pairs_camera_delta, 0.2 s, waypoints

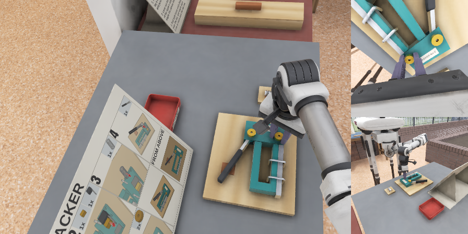R 262 48 760, 13 55 83, -76 -48 44, 20. Base. Camera 741, -13 -55 -83

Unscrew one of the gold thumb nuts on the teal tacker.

position x=-1 y=+0 z=+0 rotation rx=-1.1 ry=-6.7 rz=-9.1 grip=-20 | base forward=+0 left=+0 turn_left=+0.0
